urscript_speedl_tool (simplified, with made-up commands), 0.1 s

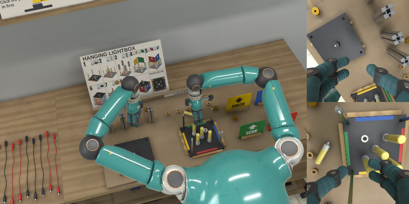R 88 1417 1055, 2 100 -3, 23 -4 -97, 33, tips 0 -25 145, 12 25 146, -12 26 146. L -181 1342 999, 0 100 0, 29 0 96, 28, tips 0 23 145, 12 -22 147, -12 -22 147. Base. Camera 1549, -6 77 63, 100 8 0

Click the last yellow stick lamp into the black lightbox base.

right: speedl(in_tool([-0.001, -0.206, 0.099, 0.05, -0.04, 1.35]), a=5)
right: rq_move(186)
right: set_thumb([0.000, 0.000, 0.000])
right: set_index([0.000, 0.000, 0.000])
right: set_middle([0.000, 0.000, 0.000])
left: speedl(in_tool([0.000, 0.000, 0.000, 0.00, 0.00, 0.00]), a=5)
left: rq_move(198)
left: set_thumb([0.000, 0.000, 0.000])
left: set_index([0.000, 0.000, 0.000])
left: set_middle([0.000, 0.000, 0.000])
set_base([0.000, 0.000, 0.00])
